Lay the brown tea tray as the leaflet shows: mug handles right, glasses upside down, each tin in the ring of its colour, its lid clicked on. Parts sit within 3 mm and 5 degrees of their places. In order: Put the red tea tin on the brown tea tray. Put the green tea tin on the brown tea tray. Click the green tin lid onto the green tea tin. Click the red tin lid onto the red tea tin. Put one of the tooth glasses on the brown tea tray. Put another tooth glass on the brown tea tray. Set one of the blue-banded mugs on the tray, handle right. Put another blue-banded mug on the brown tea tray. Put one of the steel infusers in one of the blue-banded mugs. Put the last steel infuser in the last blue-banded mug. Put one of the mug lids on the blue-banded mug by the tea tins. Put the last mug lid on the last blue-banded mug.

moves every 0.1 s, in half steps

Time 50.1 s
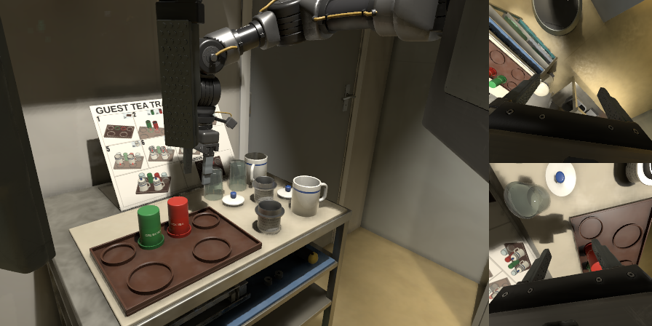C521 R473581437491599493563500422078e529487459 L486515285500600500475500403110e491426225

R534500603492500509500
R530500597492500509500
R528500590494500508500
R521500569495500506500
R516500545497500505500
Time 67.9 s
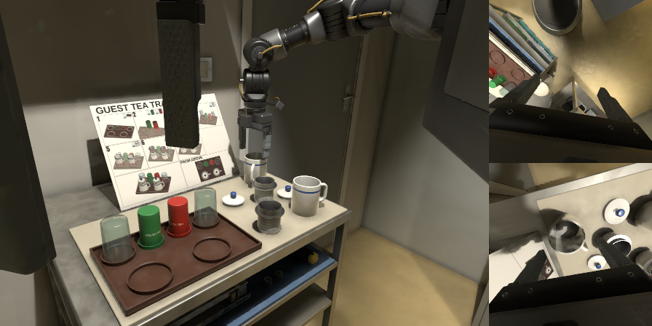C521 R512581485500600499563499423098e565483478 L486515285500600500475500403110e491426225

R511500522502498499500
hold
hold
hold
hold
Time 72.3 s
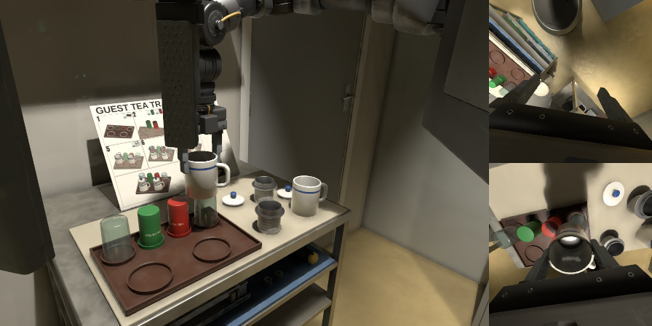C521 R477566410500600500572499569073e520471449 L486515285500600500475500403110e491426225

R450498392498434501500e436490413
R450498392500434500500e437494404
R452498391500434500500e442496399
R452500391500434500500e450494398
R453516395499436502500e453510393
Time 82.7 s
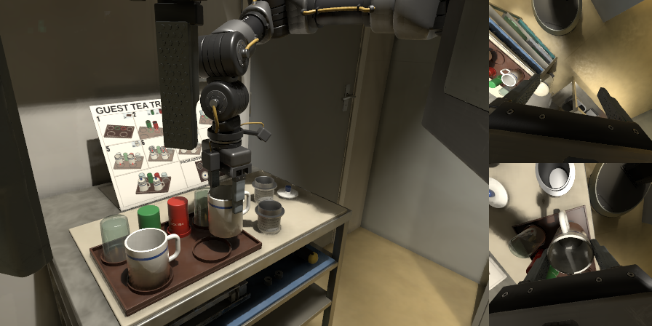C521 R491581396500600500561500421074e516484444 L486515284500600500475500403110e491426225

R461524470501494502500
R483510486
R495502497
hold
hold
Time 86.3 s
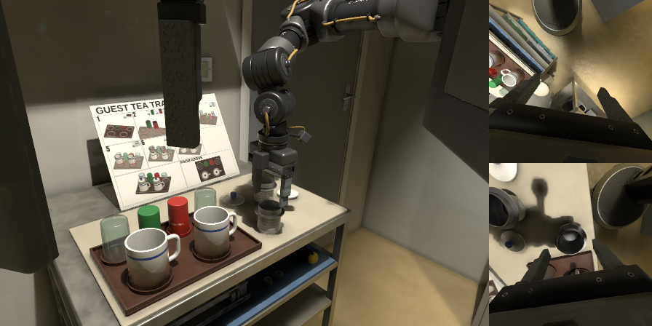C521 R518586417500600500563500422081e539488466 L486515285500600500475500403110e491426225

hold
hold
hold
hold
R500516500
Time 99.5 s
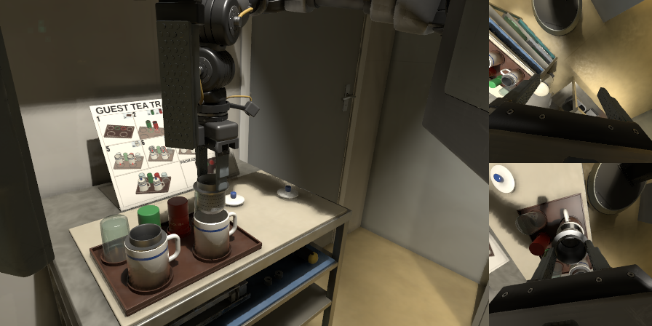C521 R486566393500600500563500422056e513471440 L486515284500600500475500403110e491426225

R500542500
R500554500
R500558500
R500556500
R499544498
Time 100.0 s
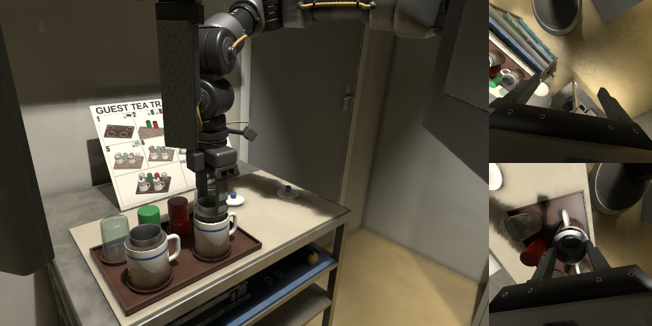C521 R486579393500600500563500422056e512480439 L486515285500600500475500403110e491426225

R502530499
R500514500
hold
hold
hold
R500502500500500500512
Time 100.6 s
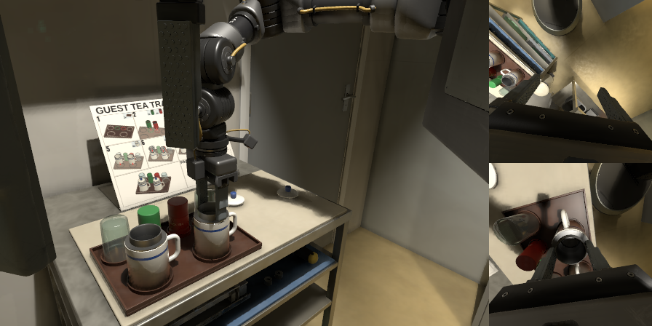C521 R486582392500600500563500422056e511483439 L486515284500600500475500403110e491426225

hold
hold
hold
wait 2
R500484500
R500470500500500500473e501472504
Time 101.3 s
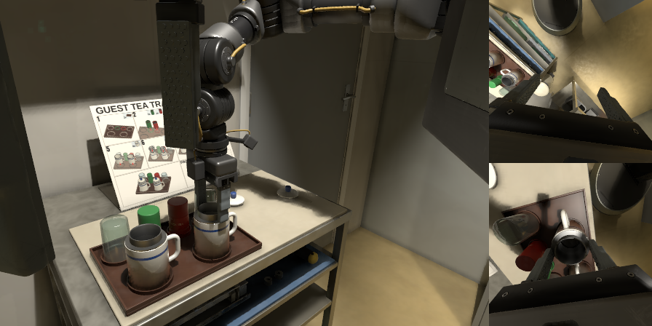C521 R486582392500600500563500422068e512483439 L486515284500600500475500403110e491426225

R501466504
R503474510
R507488529
R508494552
R513498577
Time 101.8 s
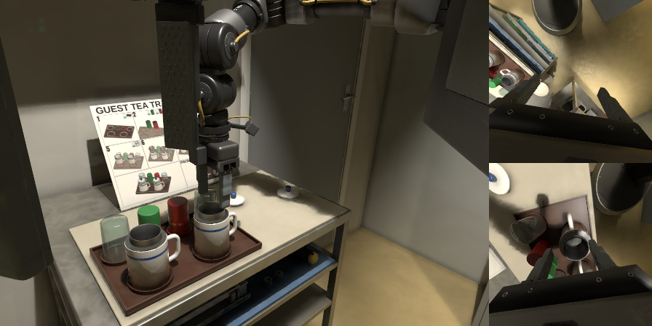C521 R487576397500600500563500422062e515478443 L486515284500600500475500403110e490426225

R516500593
R518504599e557492562
R517510602
R516524600
R516538600
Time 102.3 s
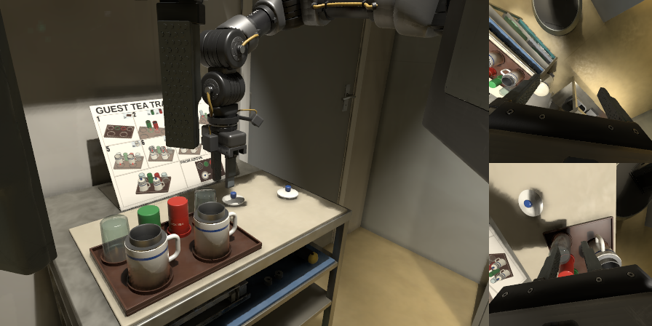C521 R490578419500600500563500422041e528478458 L486515285500600500475500403110e491426225

R518552599
R517556602
R515556598
R515552590
R512540565e531532518
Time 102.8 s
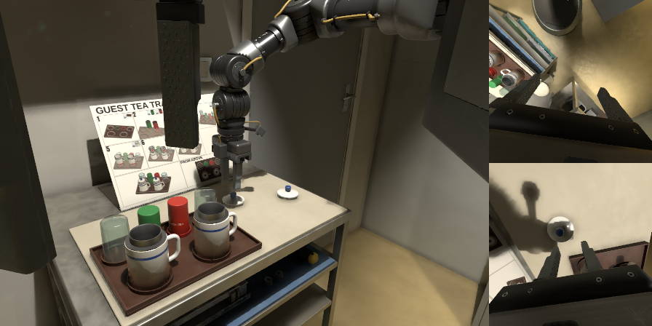C521 R495592445501600499563499422041e539486466 L486515285500600500475500403110e490426225

R509528543e522522512
R504514520
hold
hold
hold
hold
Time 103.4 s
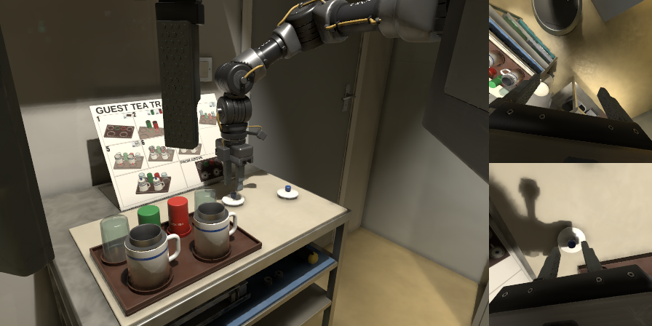C521 R496595451500600500563500422041e542489468 L486515284500600500475500403110e491426225

R501518498
R501534496500500500484
R501540496
R499528498
R500516500
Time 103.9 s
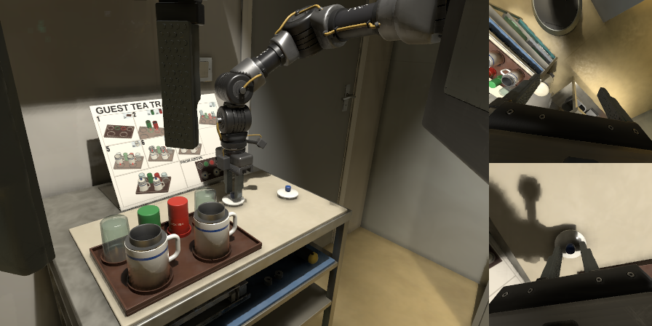C521 R496602451501600500563500422027e541493466 L486515285500600500475500403110e491426225

hold
hold
R501500498501500502475
hold
R500500500500500500500
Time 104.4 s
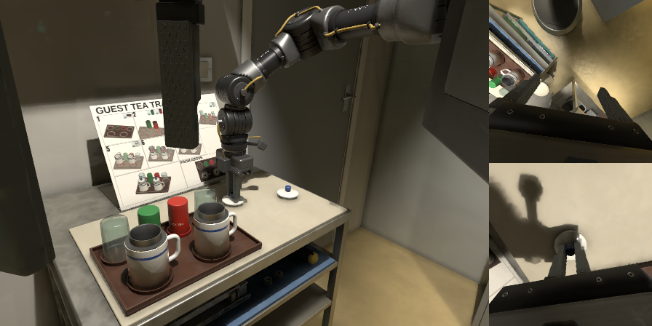C521 R496602451500600500563500422016e541494466 L486515284500600500475500403110e491426225

R500500500
hold
hold
R500484500
R500466500
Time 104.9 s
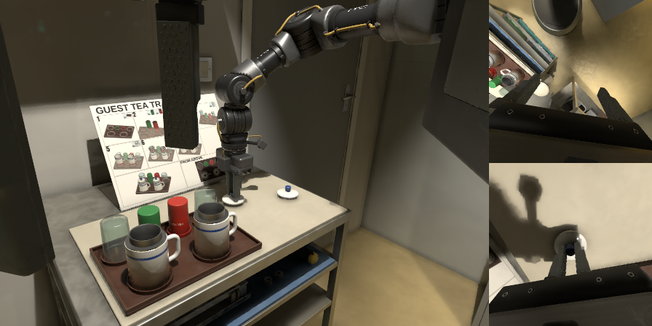C521 R496601451500600500563500422016e541493466 L486515285500600500475500403110e491426225

R500436500
R501412498
R498394486e512434511
R495392470e502434501
R489402443e484442488
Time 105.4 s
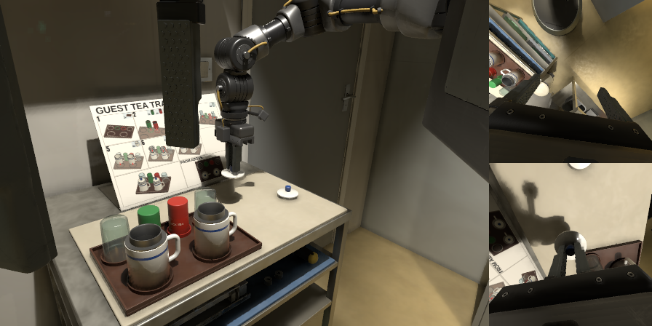C521 R495578447499600500563501422016e544481469 L486515285500600500475500403110e490426225

R485422417e468456478
R483452398
R482478393
R480496389
R481502391
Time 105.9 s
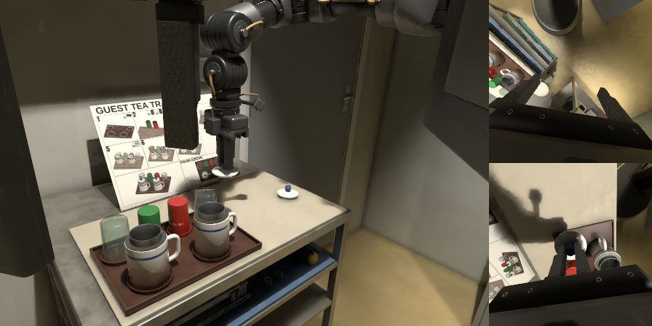C521 R491570422500600501563500422016e533475461 L486515284500600500475500403110e490426225

R483502390e431502438
R484502392e434500436
R482502395e438502435
R483502403e445506435
R488500426e459506450
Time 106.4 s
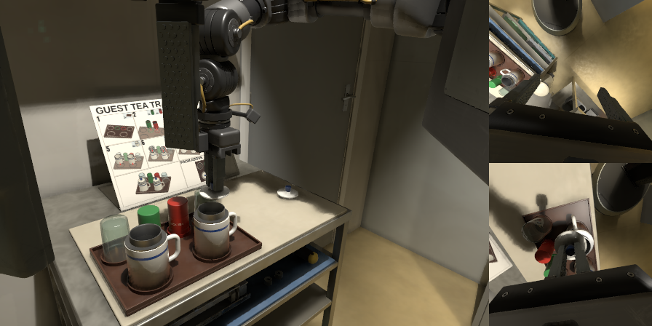C521 R486571397500600500563500422016e516476445 L486515284500600500475500403110e491426225

R492500452e474500464
R497500478 Le498498501
hold
hold
hold
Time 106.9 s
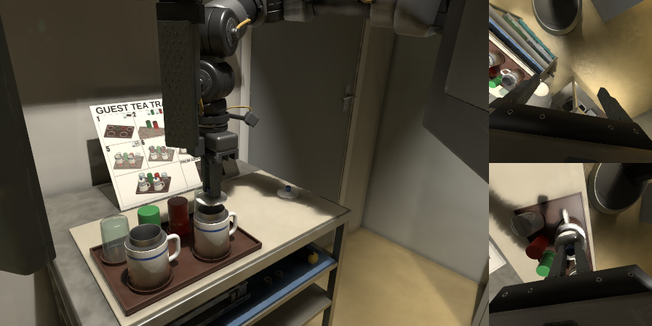C521 R486571392500600500563500422016e513476440 L486515285500600500475500403110e491426225

hold
R498508501
R498518501
R500526500
R500524500
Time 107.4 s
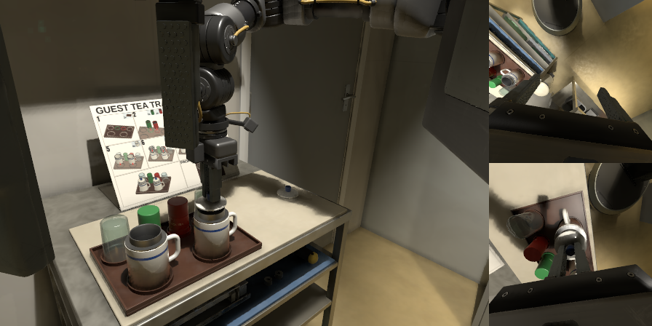C521 R486574392500600500563500422016e512478440 L486515284500600500475500403110e491426225

R500520500
R500512500
R499506498
hold
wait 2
R502502499500500500512
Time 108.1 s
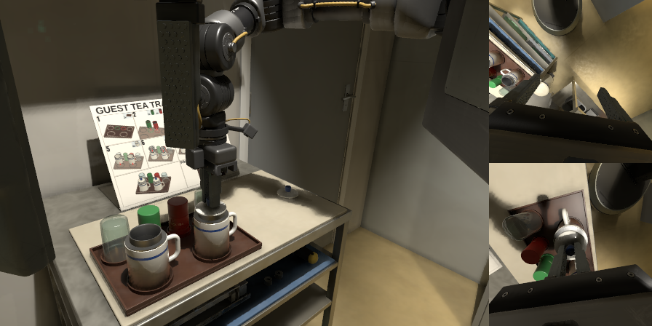C521 R485577392500600500563500422016e512480439 L486515284500600500475500403110e491426225

hold
hold
R500500500
hold
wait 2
R500484500
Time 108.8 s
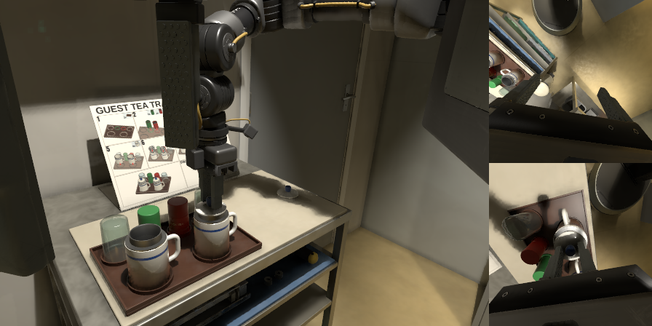C521 R486577392500600500563500422028e512480439 L486515284500600500475500403110e491426225

R500470500
R500464500
R503472503500500500513
R509484514
R519496528
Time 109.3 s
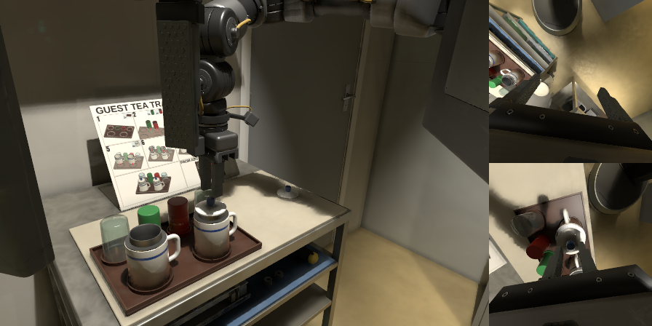C521 R486570393500600500563500422036e513476441 L486515284500600500475500403110e491426225

R537508551
R554516573
R565526589
R569532594e579516580
R572536597e586518576
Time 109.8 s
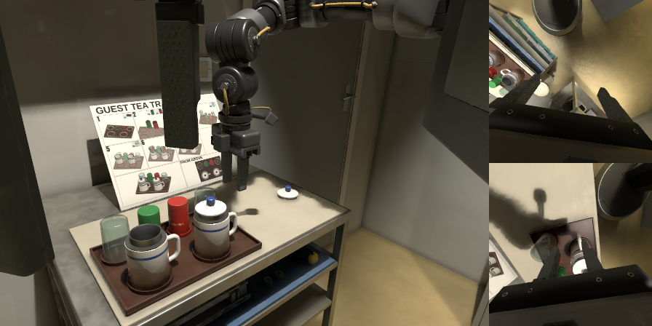C521 R499575410500600500563500422041e527479457 L486515285500600500475500403110e491426225

R570536598e594520574
R569538596e599524570
R569536596e602518559
R571536595
R572536597
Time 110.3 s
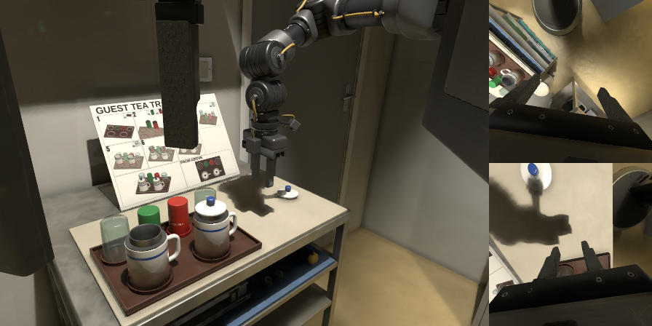C521 R516584435500600500563500422041e552484473 L486515285500600500475500403110e491426225

R569536596
R569536596
R566536591
R562534586
R547524563
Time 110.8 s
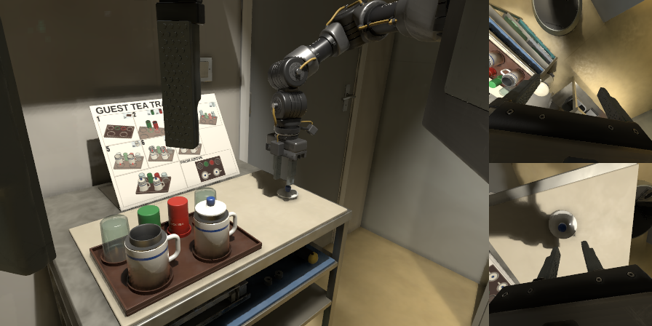C521 R533593457500600500563500422041e577488480 L486515285500600500475500403110e491426225

R532516542
R512508519
R502502506
hold
hold
